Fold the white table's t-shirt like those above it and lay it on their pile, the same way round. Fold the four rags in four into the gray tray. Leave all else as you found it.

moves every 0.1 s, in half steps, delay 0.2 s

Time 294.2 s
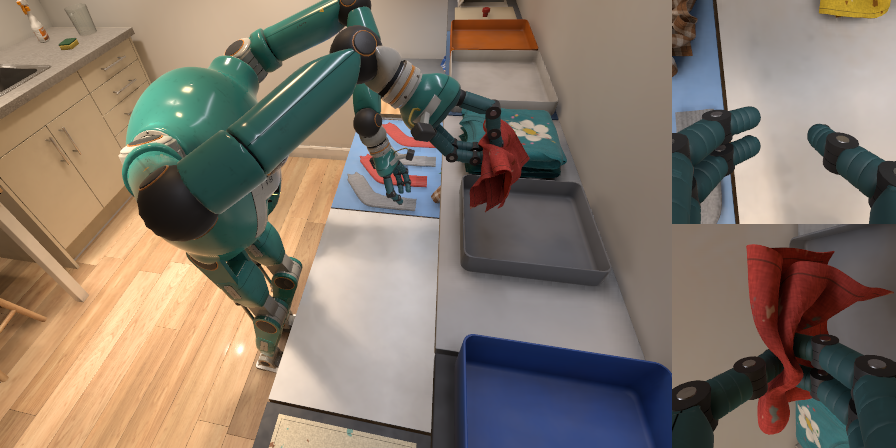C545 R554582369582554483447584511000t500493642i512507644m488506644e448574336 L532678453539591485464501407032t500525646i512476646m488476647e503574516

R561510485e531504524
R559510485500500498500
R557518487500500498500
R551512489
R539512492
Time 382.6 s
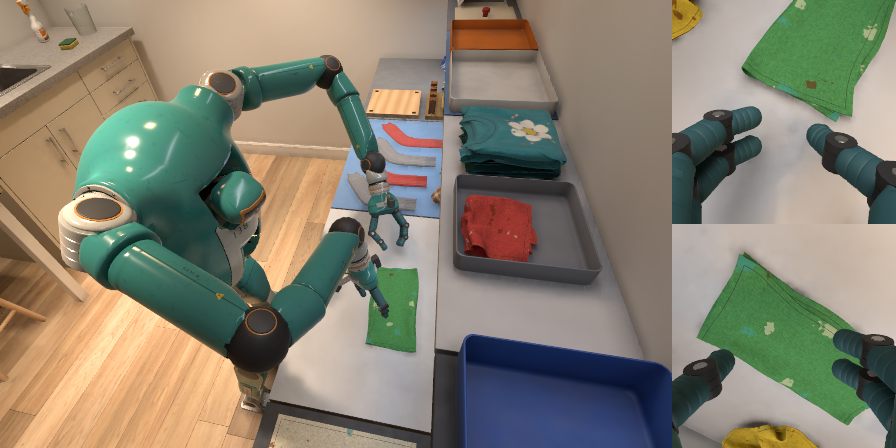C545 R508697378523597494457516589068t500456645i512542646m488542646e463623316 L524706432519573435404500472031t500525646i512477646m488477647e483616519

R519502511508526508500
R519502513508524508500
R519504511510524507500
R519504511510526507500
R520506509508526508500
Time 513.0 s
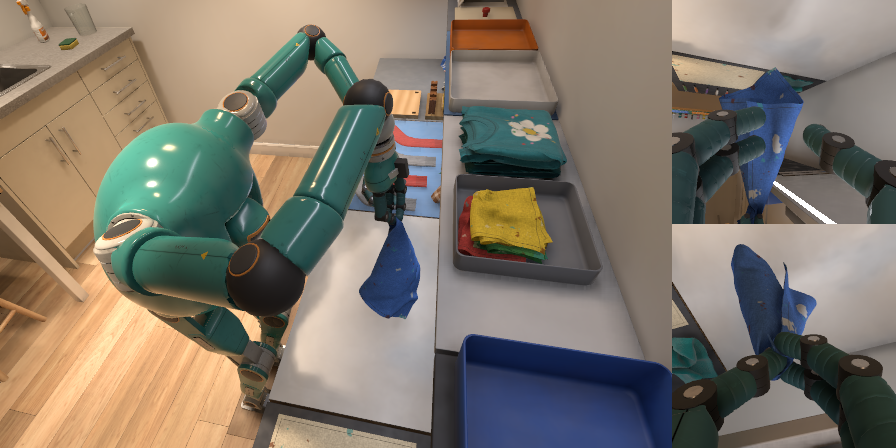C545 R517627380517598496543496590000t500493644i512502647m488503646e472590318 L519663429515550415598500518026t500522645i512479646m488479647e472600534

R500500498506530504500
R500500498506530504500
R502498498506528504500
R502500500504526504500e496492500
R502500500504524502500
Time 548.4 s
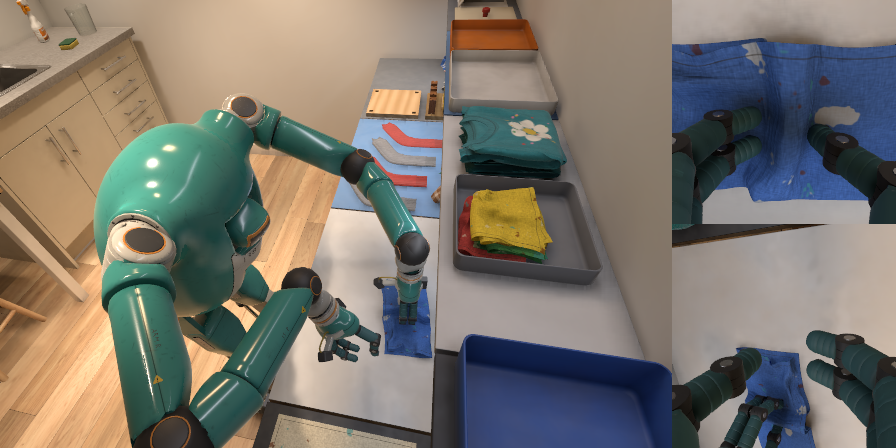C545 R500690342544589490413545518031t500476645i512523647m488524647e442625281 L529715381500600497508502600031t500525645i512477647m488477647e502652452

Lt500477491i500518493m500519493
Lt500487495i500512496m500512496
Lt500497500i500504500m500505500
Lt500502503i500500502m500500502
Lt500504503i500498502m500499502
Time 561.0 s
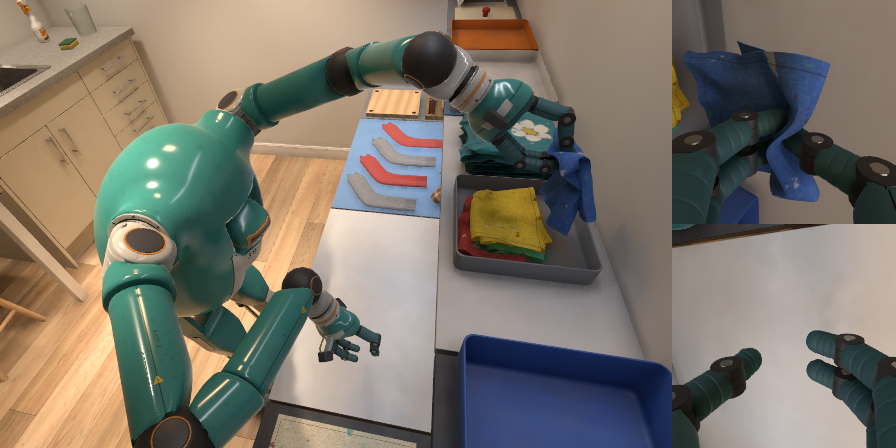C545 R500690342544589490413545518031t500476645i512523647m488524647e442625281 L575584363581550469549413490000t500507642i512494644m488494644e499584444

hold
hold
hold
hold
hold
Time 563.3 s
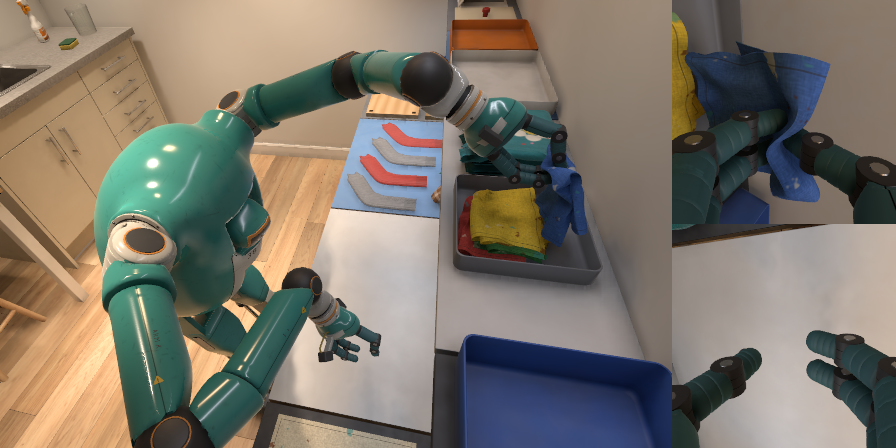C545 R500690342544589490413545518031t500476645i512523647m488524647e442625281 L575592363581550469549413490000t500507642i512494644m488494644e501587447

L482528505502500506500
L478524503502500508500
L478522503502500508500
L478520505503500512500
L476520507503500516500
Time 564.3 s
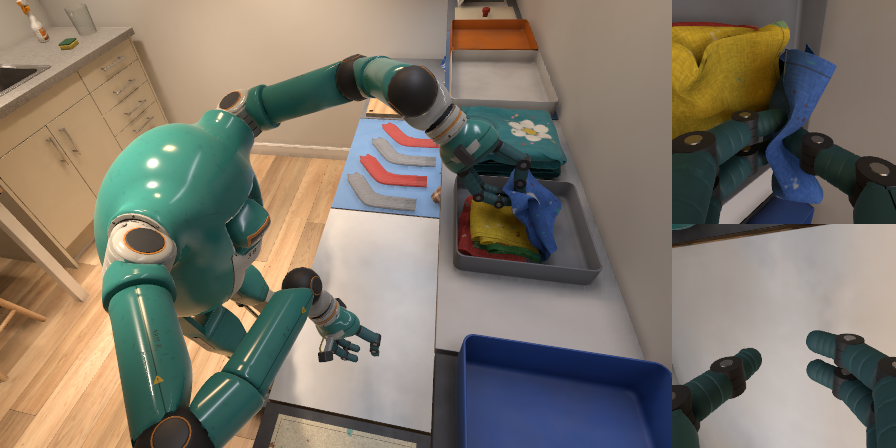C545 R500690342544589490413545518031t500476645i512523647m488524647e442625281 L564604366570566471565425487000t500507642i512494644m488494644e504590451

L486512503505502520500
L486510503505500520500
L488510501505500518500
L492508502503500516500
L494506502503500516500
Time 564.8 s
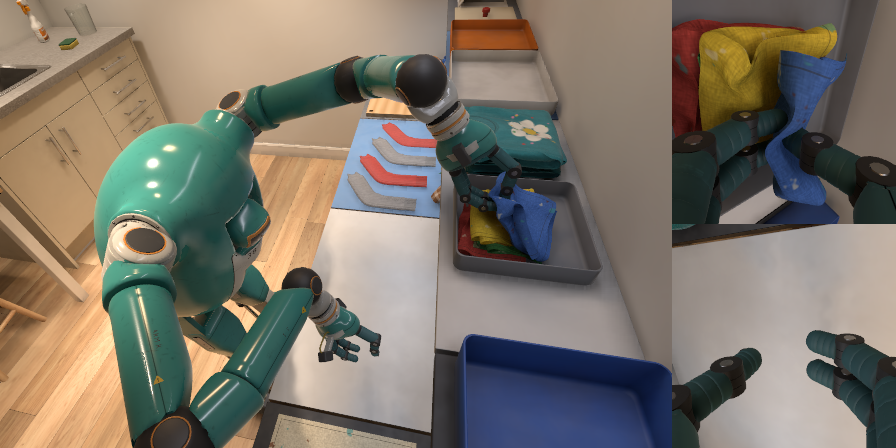C545 R500690342544589490413545518031t500476645i512523647m488524647e442625281 L559608366556578474578439485000t500507642i512494644m488494644e503590447

L494504500503500512500
L496502500502500508500
hold
hold
hold
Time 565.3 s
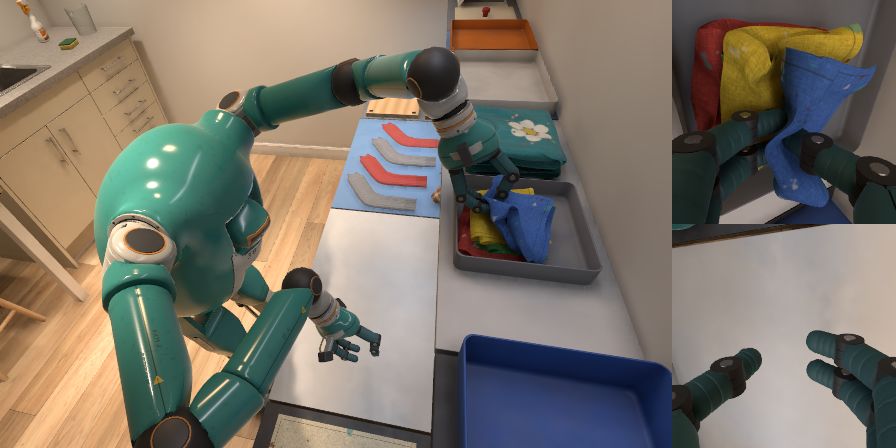C545 R500690342544589490413545518031t500476645i512523647m488524647e442625281 L557610367547585476584448483000t500507642i512494644m488494644e501590443

L498502500
hold
L498502502
L496502502
hold
hold
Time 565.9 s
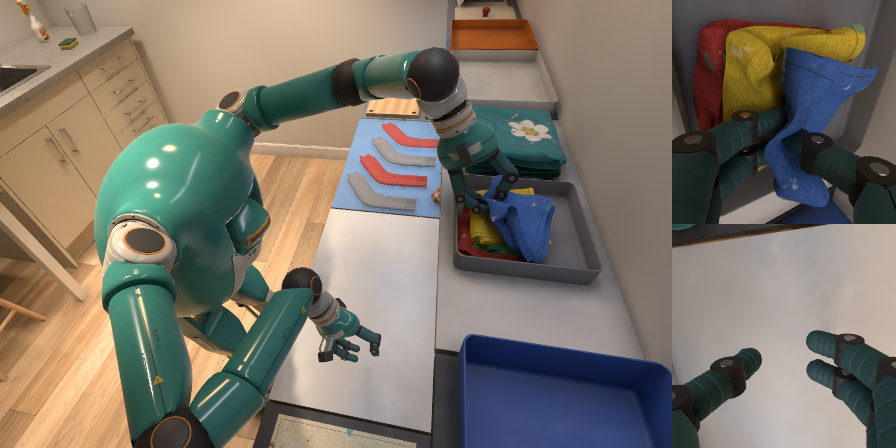C545 R500690342544589490413545518031t500476645i512523647m488524647e442625281 L557610367547585476584448483000t500507642i512494644m488494644e502590444

hold
Lm500518491
Lt500489493i500508495m500509495
L500500500t500507501i500491501m500492501
Lt500520503i500479502m500480502
Lt500523504i500477503m500478502
Li500484502
Lt500507501i500493501m500493501
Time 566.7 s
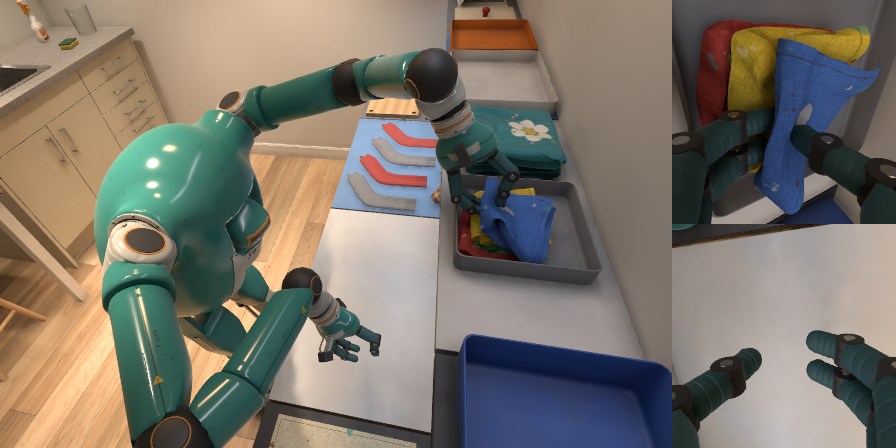C545 R500690342544589490413545518031t500476645i512523647m488524647e442625281 L557610367547585476584448483018t500518644i512482646m488482646e502590444

Li500499500m500499500
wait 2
L496498500
L492494502
L488488503500500498500e497486512
L484484505498500494500
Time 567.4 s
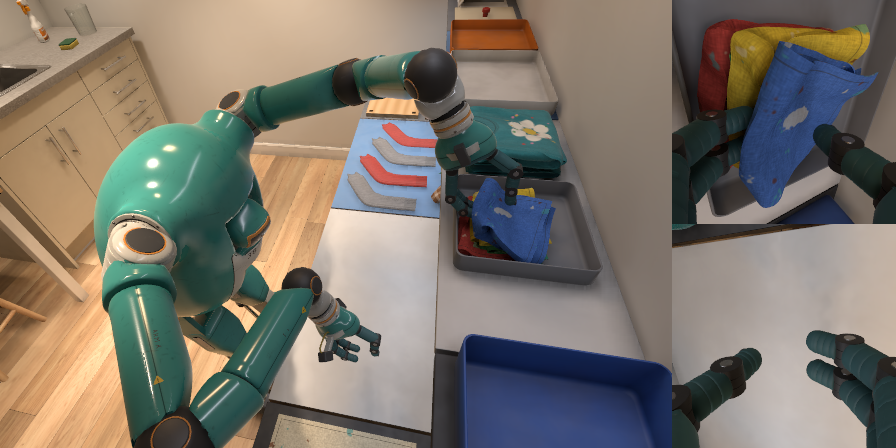C545 R500690342544589490413545518031t500476645i512523647m488524647e442625281 L556610367547585476584448483040t500529646i512472647m488472646e502590444

L480482507498500492500
L478480507498500492500
L477476509499500490500
L479478509499500490500
L481476509499500490500
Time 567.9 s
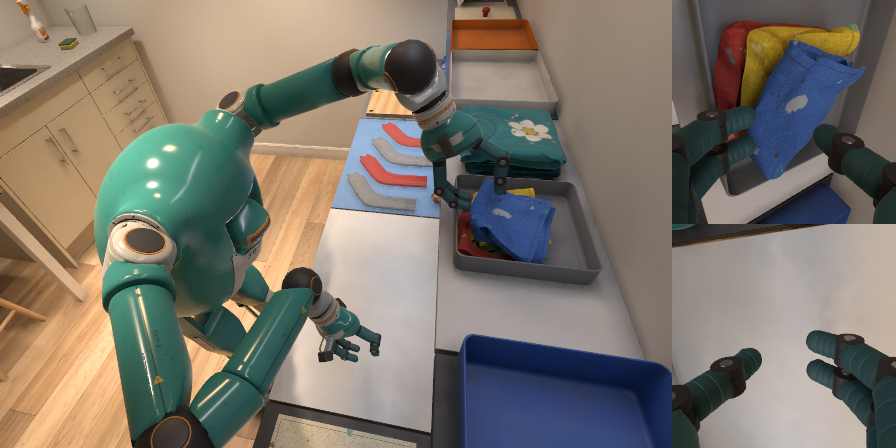C545 R500690342544589490413545518031t500476645i512523647m488524647e442625281 L551604369553581475580442484040t500529646i512472647m488472646e502586450

L483476509497500490500
L487476511497500490500
L489480511498500492500
L493484510500500494500
L496490506500500496500
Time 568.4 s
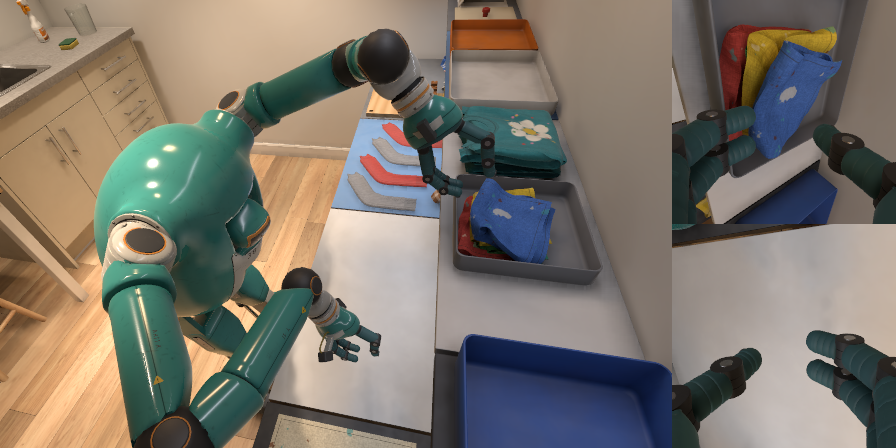C545 R500690342544589490413545518031t500476645i512523647m488524647e442625281 L547598371560575473574435485040t500529646i512472647m488472646e502584454

L498494502
hold
hold
hold
L500500500498496502500t500508500i500492500m500492500
L502500498494492504500t500516500i500483500m500483500
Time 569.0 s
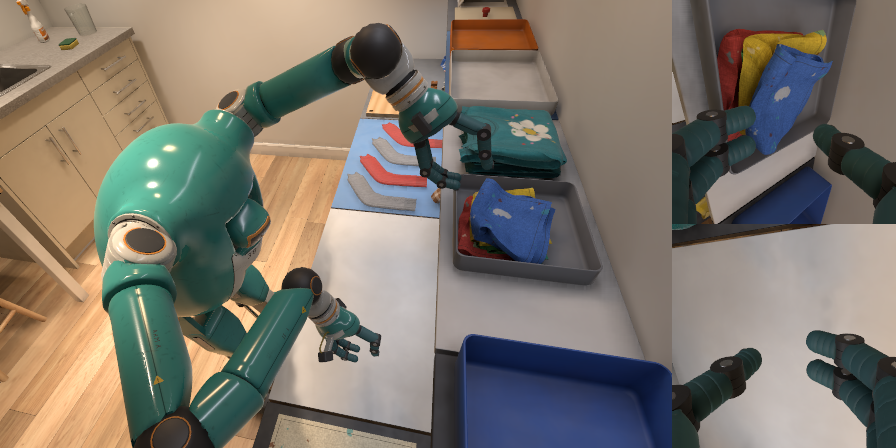C545 R500690342544589490413545518031t500476645i512523647m488524647e442625281 L546596372562574473573433485040t500529646i512472647m488472646e502583456

L502498498492486506500
L502498496490480507500m500490500
L502496496486476507500
L502498494485474509500
L504498496485474509500
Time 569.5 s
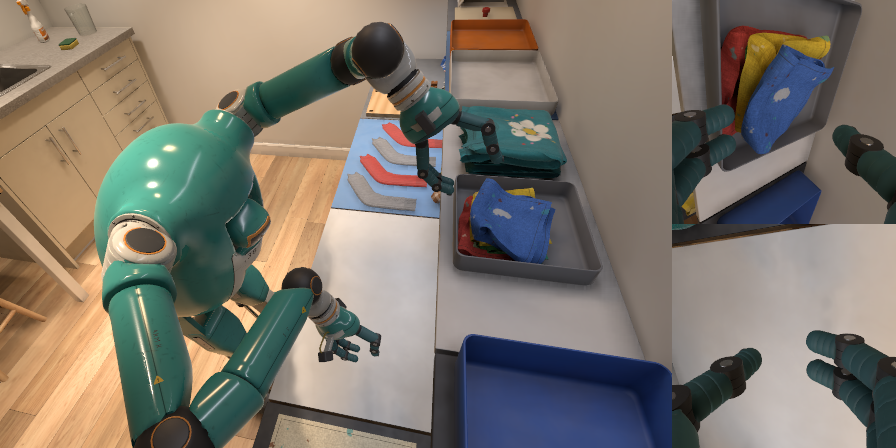C545 R500690342544589490413545518031t500476645i512523647m488524647e442625281 L546596372562575475576436497070t500544646i512457647m488457647e501583454

L504498494485474509500
L506498494483474509500
L504498494483474509500
L506500496485472509500
L506500494485472509500
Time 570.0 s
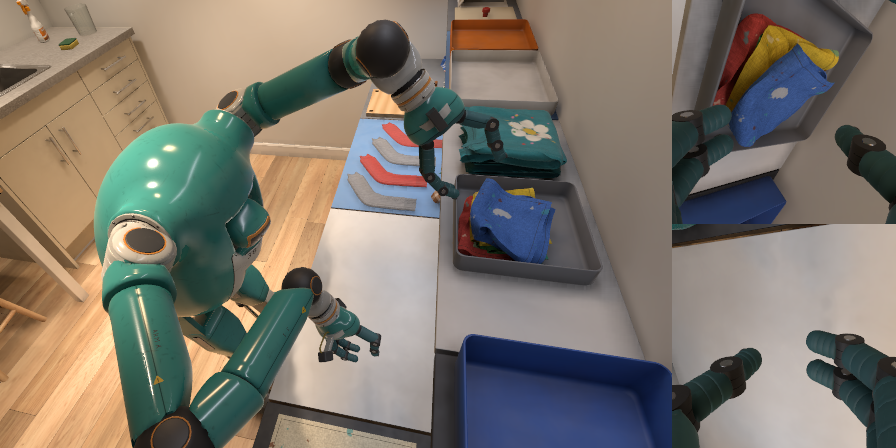C545 R500690342544589490413545518031t500476645i512523647m488524647e442625281 L547596370561576479579444525072t500545646i512456647m488456647e500583449

L506500492483474509500
L506498494483474509500
L506498496485474509500
L506500494485474509500
L508502492483474509500
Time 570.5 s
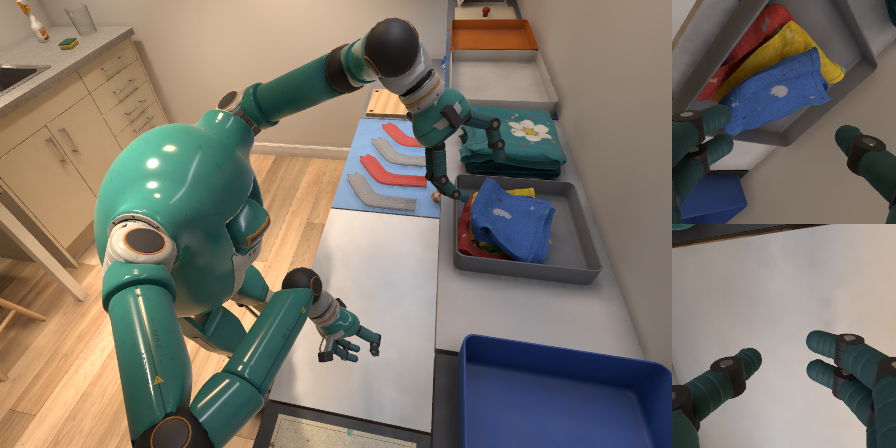C545 R500690342544589490413545518031t500476645i512523647m488524647e442625281 L549595369559579483573458554072t500545646i512456647m488456647e498582443

L510502493483472509500
L512502493485472509500
L513502491485474509500
L513504491483474509500
L515504491483474509500
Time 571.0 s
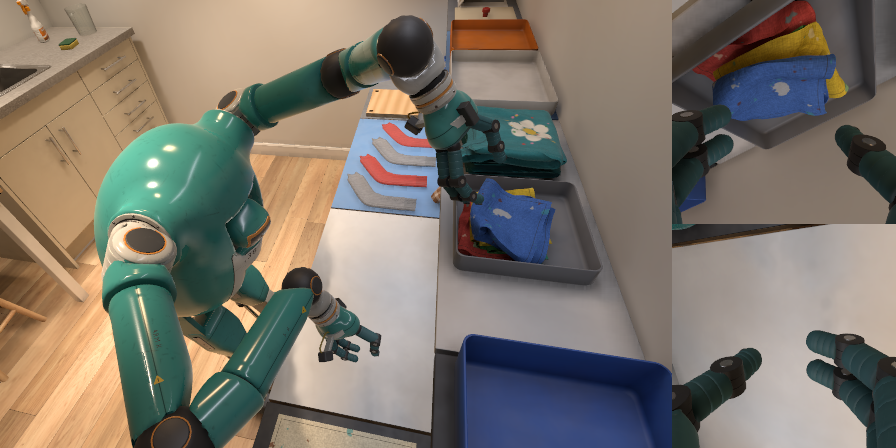C545 R500690342544589490413545518031t500476645i512523647m488524647e442625281 L552596367555582486559473576072t500545646i512456647m488456647e495582436

L515506491485474509500
L512508493485474509500
L510510493483472509500
L510510495485474509500
L506512496488478507500
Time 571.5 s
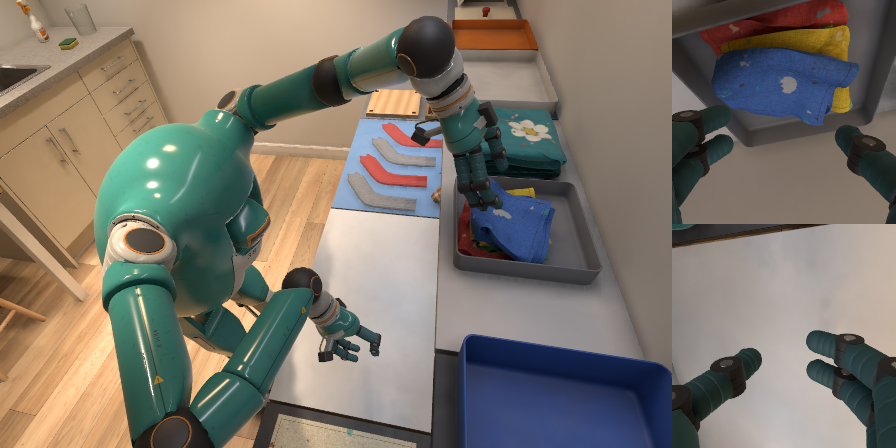C545 R500690342544589490413545518031t500476645i512523647m488524647e442625281 L555597365551585487542488590072t500545646i512456647m488456647e492583430

L504518498490482505500
L504530500494490504500
R500500500 L502538500
L494540502e530524532
Re500492500 L486534503e526518536
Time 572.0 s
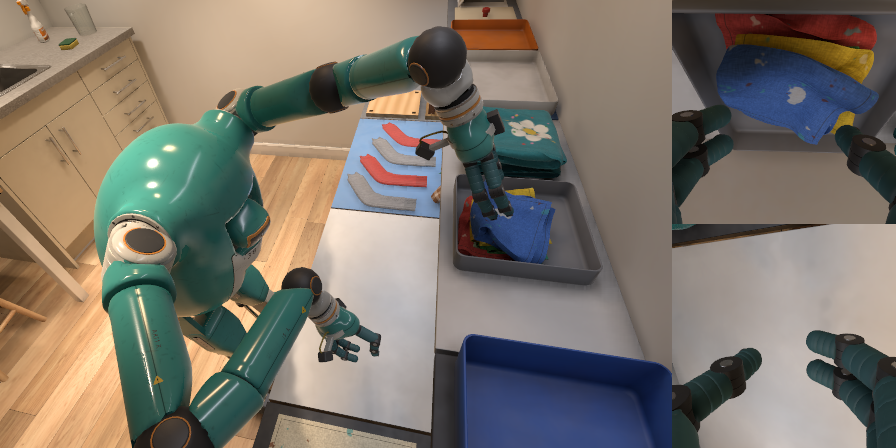C545 R500690342544589490413545518031t500476645i512523647m488524647e442625281 L556602364548587487525500597072t500545646i512456647m488456647e492585428

L484530505
L486526503
L492526502
L494514502
hold
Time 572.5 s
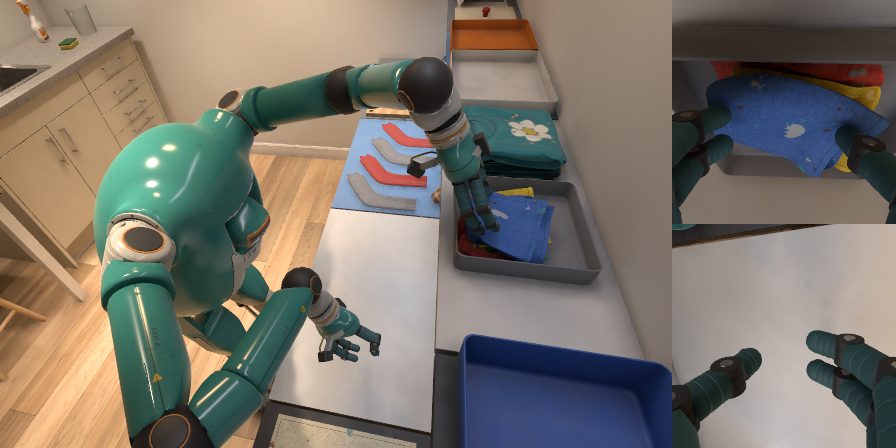C545 R500690342544589490413545518031t500476645i512523647m488524647e442624281 L553612365548587487525500597072t500545646i512456647m488456647e499591436

L498502500
hold
hold
L500504500
L500506500
L502508500
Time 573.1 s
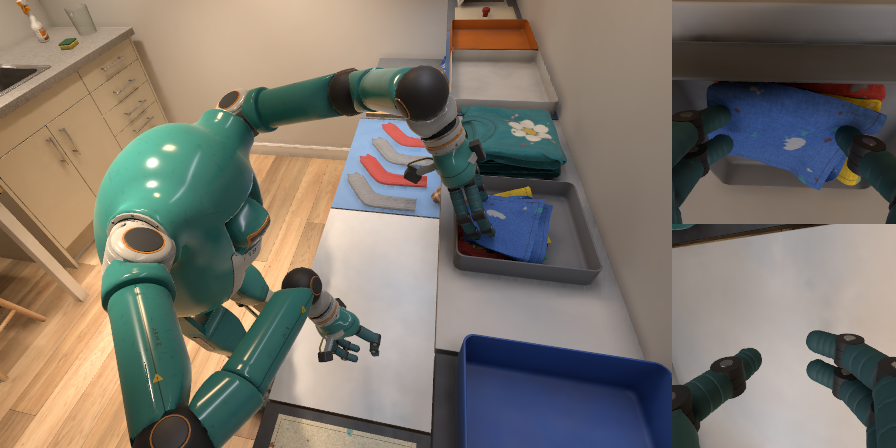C545 R500690342544589490413545518031t500476645i512523647m488524647e442624281 L553613365548587487525500597072t500545646i512456647m488456647e499592437

L500508500
hold
L500502500
hold
Lt500501500
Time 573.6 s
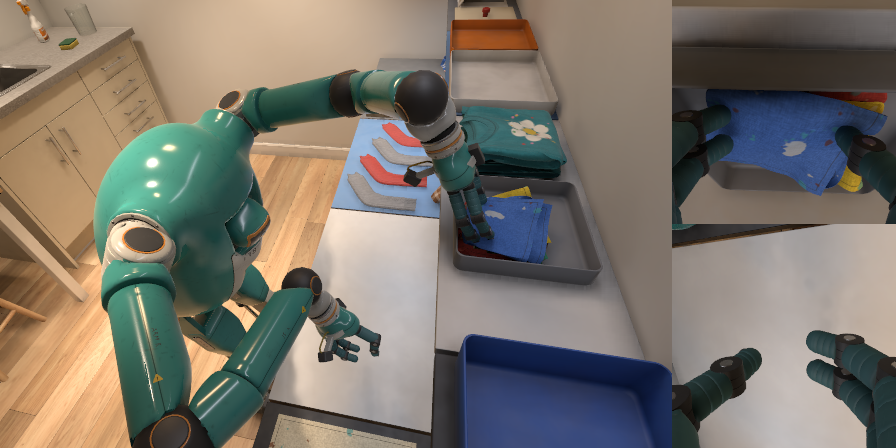C545 R500690342544589490413545518031t500476645i512523647m488524647e442624281 L553615365548587487525500597072t500545646i512456647m488456647e500593437

L500500500t500501499
L500494500
L500486500
L500476500
L498466500
L496460500t500500501
L494458502
L488456503
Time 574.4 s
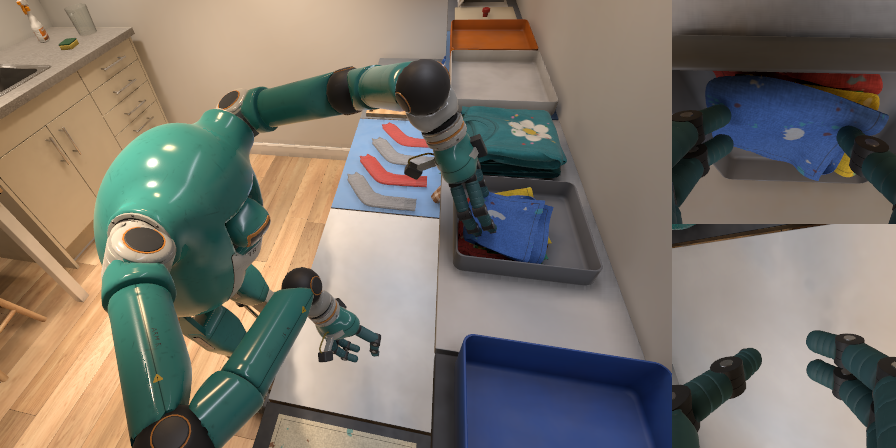C545 R500690342544589490413545518031t500476645i512523647m488524647e442624281 L553610365548587487525500597073t500546645i512456647m488456647e498590436

L482456503
L482458503500500502500
L484458503502500504500
L484462503502500506500
L486466503502500504500
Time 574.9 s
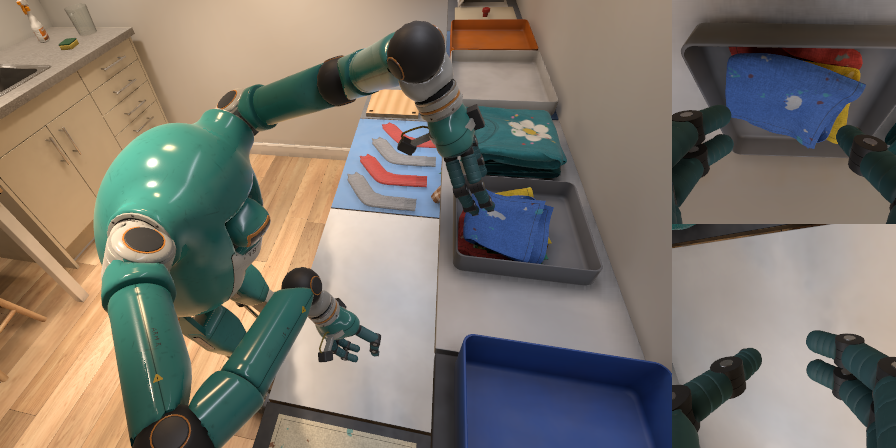C545 R500690342544589490413545518031t500476645i512523647m488524647e442624281 L549598366548587487525501597073t500546646i512456647m488456647e494583433

L490474503502500504500
L494484502
L498492500
hold
hold
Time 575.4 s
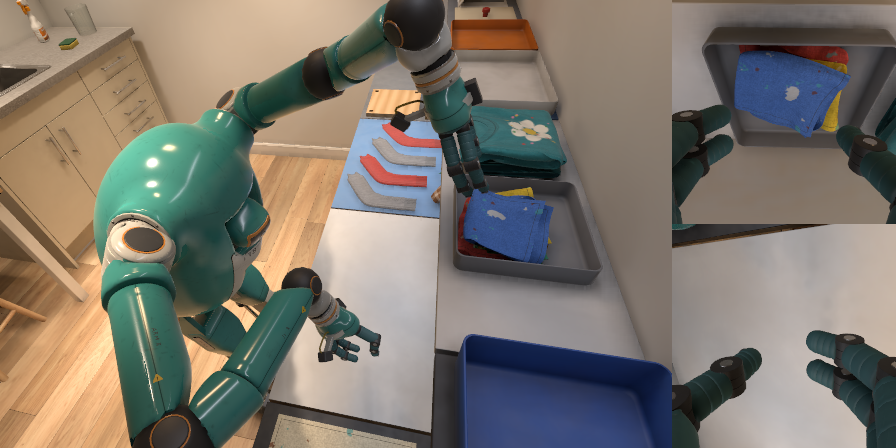C545 R500690342544589490413545518031t500476645i512523647m488524647e442624281 L546591367544589488525500597073t500546646i512456647m488456647e488577429

hold
R500498500t500491500i500508500m500508500 L496498504t500508500i500491500m500491500
Rt500483500i500517500m500517500 L491498512500500498500t500517500i500483500m500482500
R498496500t500476500i500524500m500524500 L487496519t500524500i500477500m500480500
R498494502t500474500i500527500m500527500 L484496527498498496500t500520500i500482500m500479500
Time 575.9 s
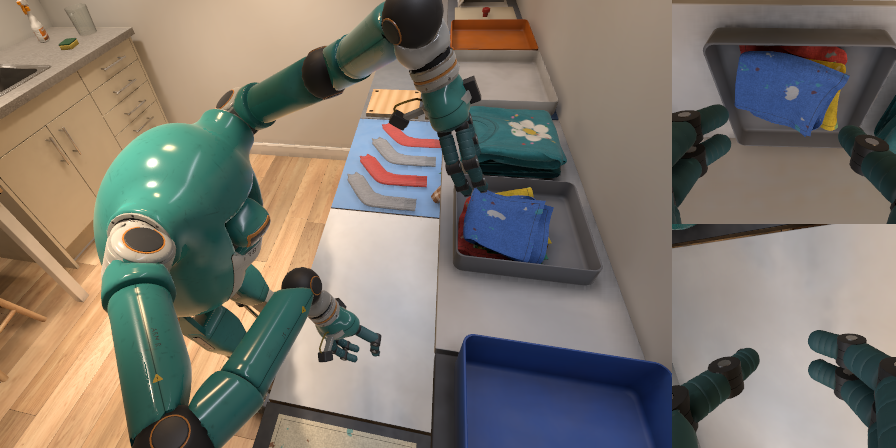C545 R500690342544589490413545518039t500471646i512527647m488527647e442624281 L545590367544589488525500597082t500550646i512451647m488451647e488577429

R498492500t500473500i500527500m500527500 L480494529498498494500t500511500i500487500m500485500e525500556
R496492500t500473499i500528499m500528499 L478494533498500496500t500507499i500493499m500492499
R496492500t500481499i500519499m500519499 L478494535498500496500
R498492502t500491500 L478494535498498494500t500502500e513492553
R498492502t500497500 L478496535498498494500i500499500e505480558
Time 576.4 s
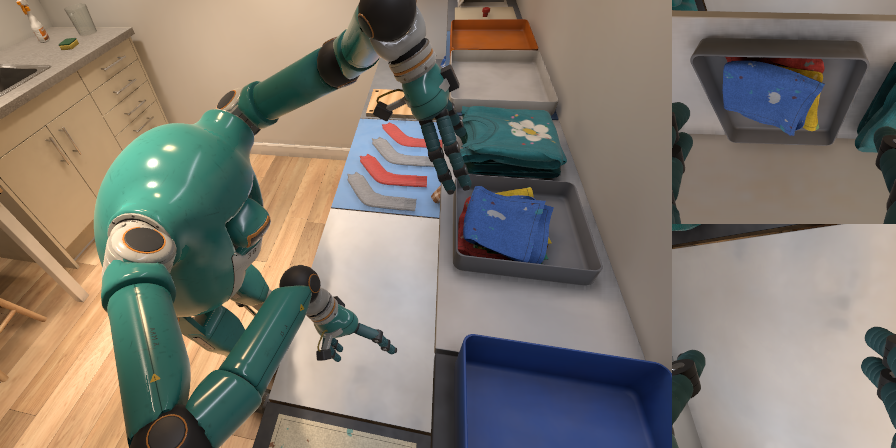C545 R499688342544589490413545518126t500428646i512571647m488572647e442623281 L540588375549586487524500597126t500575646i512427647m488426647e496578444

R498492502 L478498535498500496500t500499500e501476554
R498494500 L480500535500500496500e499482550
R500494500 L480500535500498496500e495480548
R498496500 L482502535498498496500e493480550
R498494500 L480498537e491480550
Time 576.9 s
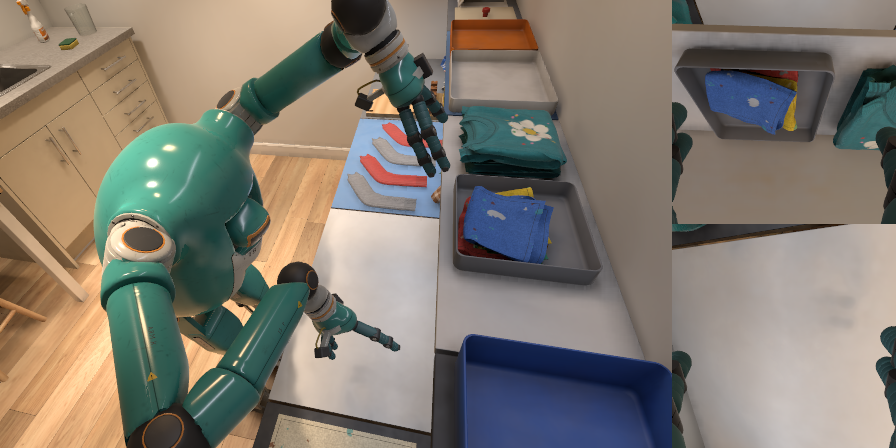C545 R499686342544589490413545518126t500425645i512574646m488574646e441622281 L535588384554583487523500597126t500575646i512426646m488426646e497574456

R498494502 L482500537500500498500e496490542
R498494502 L482500535500498496500e498496540
R498496500 L482504535e500502540
R498496500 L482502535498500498500e498500540
R498496500 L484504537498498496500
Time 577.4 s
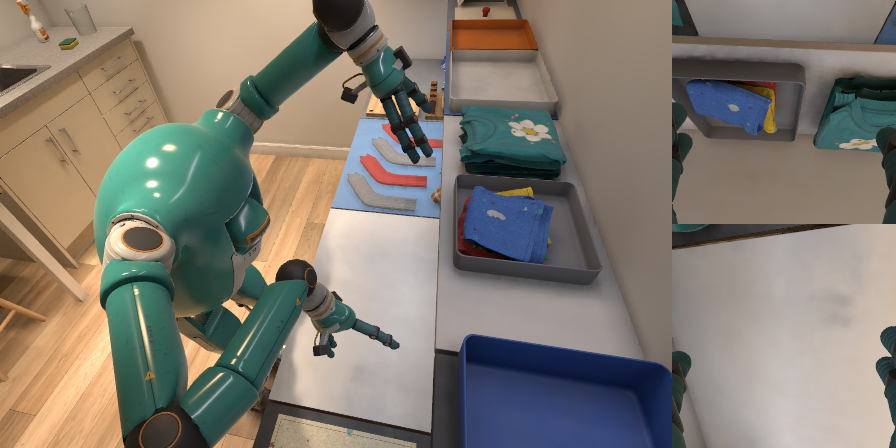C545 R498685343544589490413545518126t500425645i512574646m488574646e441621281 L530588394557581487522500598126t500575645i512426647m488426646e495570469

R498496500 L484502537
R498496500 L484504537500498496500
R500496500 L484504537
R500496500 L484504537500500496500e488496541
R498496500 L486506537500500496500e479488545
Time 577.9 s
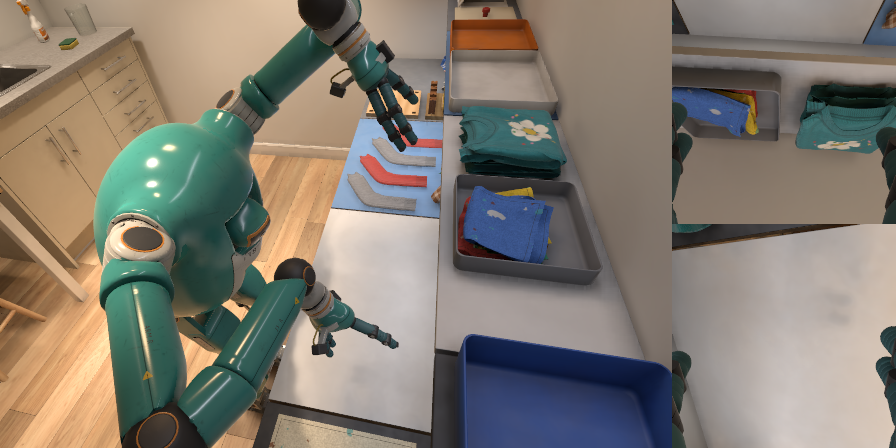C545 R498684342544589490413545518126t500425645i512574646m488574646e441620280 L525589404560579487521500598126t500575645i512426647m488426646e495571479

R498496500 L486506535498498496500e482492541
L486504531e488500535
L491504522
R500498500 L495504516500500500500
R500498500
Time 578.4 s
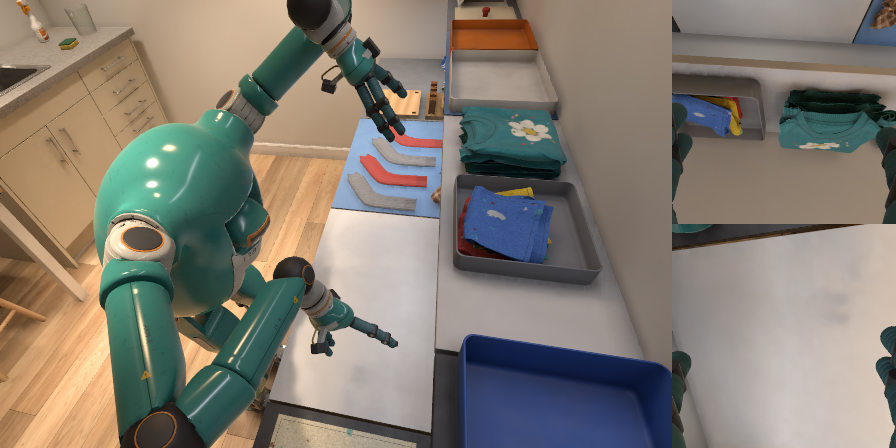C545 R497683343544589490413545518126t500425645i512574646m488574646e441620280 L521590413563577487520501598126t500575645i512426647m488426646e491570490

hold
hold
hold
hold
hold
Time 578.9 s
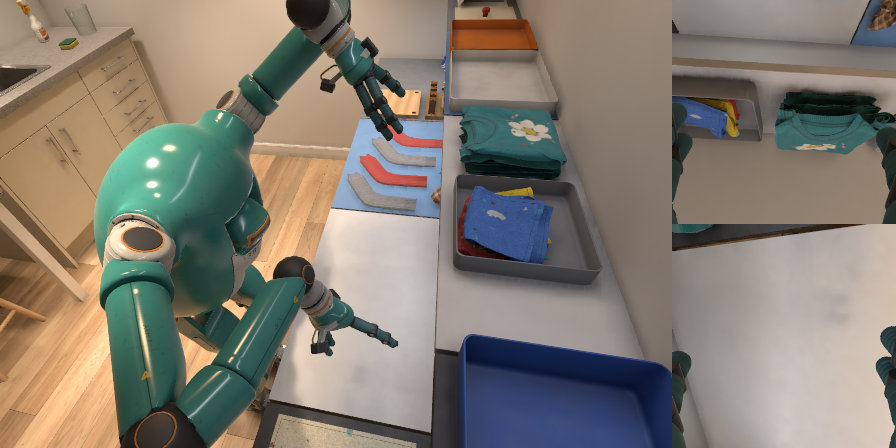C545 R497683343544589490413545518126t500425645i512574646m488574646e441620280 L521591414563577487520501598126t500575645i512426647m488426646e490570492

hold
hold
hold
hold
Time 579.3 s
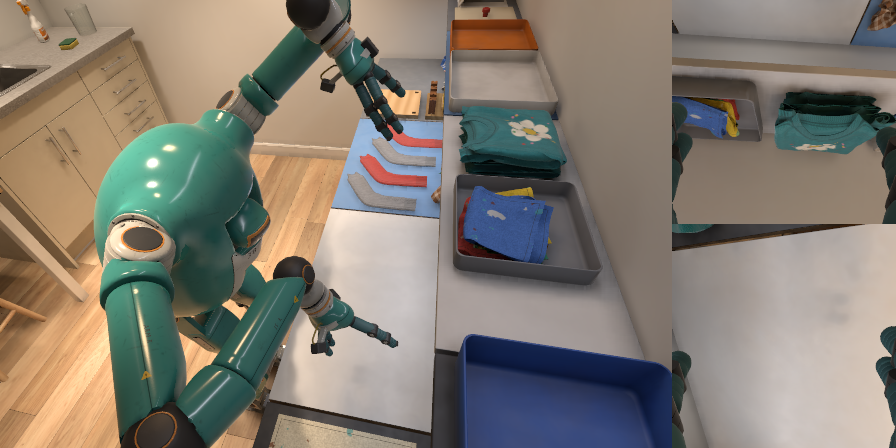C545 R497683343544589490413545518126t500425645i512574646m488574646e441620280 L521591414563577487520501598126t500575645i512426647m488426646e490570492

hold
hold
hold
hold
hold
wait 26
done
